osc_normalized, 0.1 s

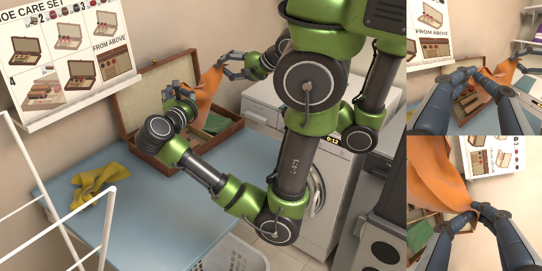R 520 -75 1271, 95 25 -18, 20 -5 98, 0, tips 0 -3 145, 12 2 147, -12 5 146. L 510 134 1275, 75 -65 -6, -65 -76 1, 0, tips 0 5 146, 12 -3 146, -12 -6 148. Base. Camera -179 808 1815, 53 -61 -59, -75 -66 -1

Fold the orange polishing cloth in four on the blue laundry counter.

[0.004, -0.003, 0.003, -0.012, 0.002, -0.008, 1.00, 0.000, 0.000, 0.000, 0.000, 0.000, 0.000, 0.000, 0.000, 0.000, 0.000, -0.002, -0.003, -0.004, -0.006, -0.002, 1.00, 0.000, 0.000, 0.000, 0.000, 0.000, 0.000, 0.000, 0.000, 0.000, 0.000, 0.000, 0.000]
